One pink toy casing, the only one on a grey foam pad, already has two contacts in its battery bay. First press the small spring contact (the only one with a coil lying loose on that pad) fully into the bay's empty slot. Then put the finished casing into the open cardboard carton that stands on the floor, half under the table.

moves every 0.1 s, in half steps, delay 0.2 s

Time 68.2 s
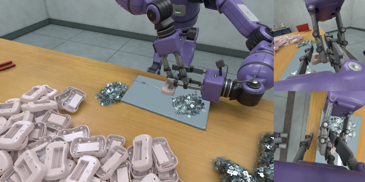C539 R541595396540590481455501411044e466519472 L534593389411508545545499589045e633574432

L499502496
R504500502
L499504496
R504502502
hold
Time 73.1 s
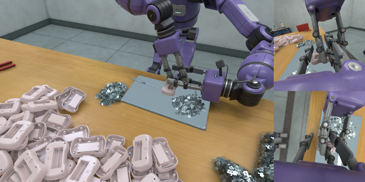C539 R542595396540590481455501411044e466519472 L534594389411508545545499589045e633575432

hold
hold
hold
hold
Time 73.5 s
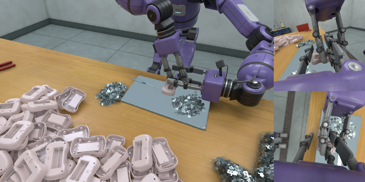C539 R542595396540590481455501411044e466519472 L534594389411508545545499589045e633575432

hold
hold
hold
hold
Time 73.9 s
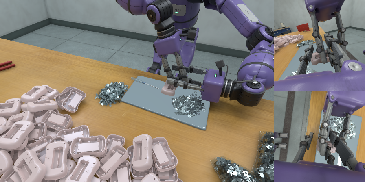C539 R542595396540590481455501411044e466519472 L534594389411508545545499589045e633575432

hold
hold
hold
hold
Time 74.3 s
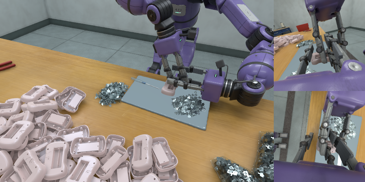C539 R542595396540590481455501411044e466519472 L534594389411508545545499589045e633575432

hold
hold
hold
hold
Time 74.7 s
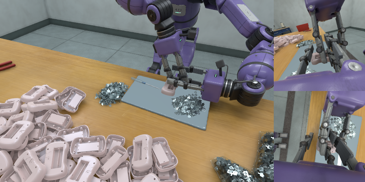C539 R542595396540590481455501411044e466519472 L534594389411508545545499589045e633575432

hold
hold
hold
hold
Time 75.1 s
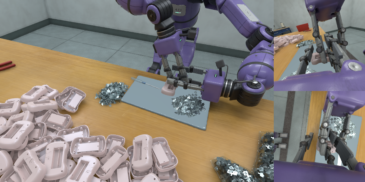C539 R542595396540590481455501411044e466519472 L534594389411508545545499589045e633575432

hold
hold
hold
hold
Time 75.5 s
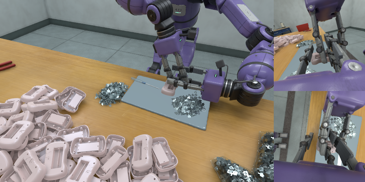C539 R542595396540590481455501411044e466519472 L534594389411508545545499589045e633575432

hold
hold
hold
hold
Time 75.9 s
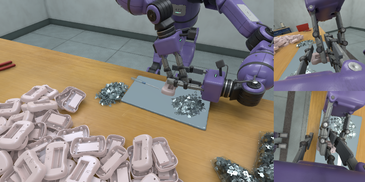C539 R542595396540590481455501411044e466519472 L534594389411508545545499589045e633575432

hold
hold
hold
hold
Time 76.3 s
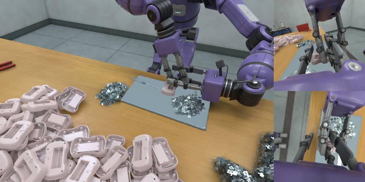C539 R542595396540590481455501411044e466519472 L534594389411508545545499589045e633575432

hold
hold
hold
hold
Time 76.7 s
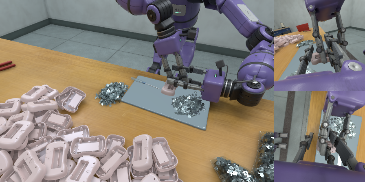C539 R542595396540590481455501411044e466519472 L534594389411508545545499589045e633575432

hold
hold
hold
hold
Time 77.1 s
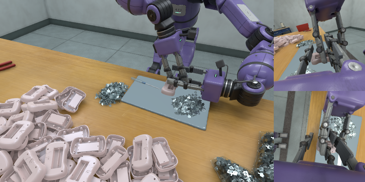C539 R542595396540590481455501411044e466519472 L534594389411508545545499589045e633574432

hold
hold
hold
hold
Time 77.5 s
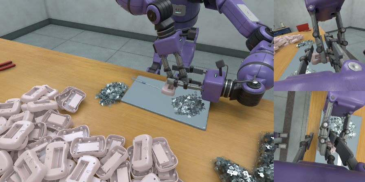C539 R542595396540590481455501411044e466519472 L534594389411508545545499589045e633574432

hold
R503500503
hold
hold
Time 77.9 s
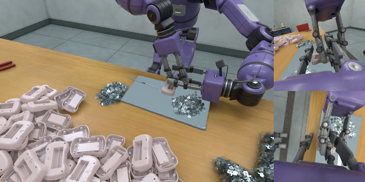C539 R542595396540590481455501411044e466519472 L534594389411508545545499589045e633575432

hold
hold
hold
hold
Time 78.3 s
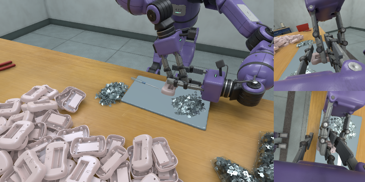C539 R542595396540590481455501411044e466519472 L534594389411508545545499589045e633575432

hold
hold
hold
hold
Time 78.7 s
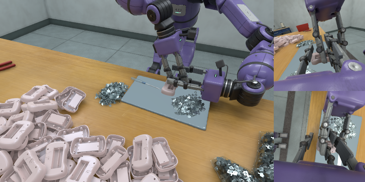C539 R541595396540590481455501411044e466519472 L534594389411508545545499589045e633575432

hold
hold
hold
hold
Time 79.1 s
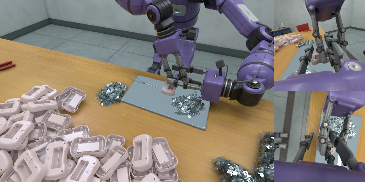C539 R541595396540590481455501411044e466519472 L534594389411508545545499589045e633575432

hold
hold
hold
hold
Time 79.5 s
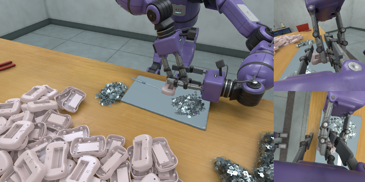C539 R541595396540590481455501411044e466519472 L534594389411508545545499589045e633575432

hold
hold
hold
hold
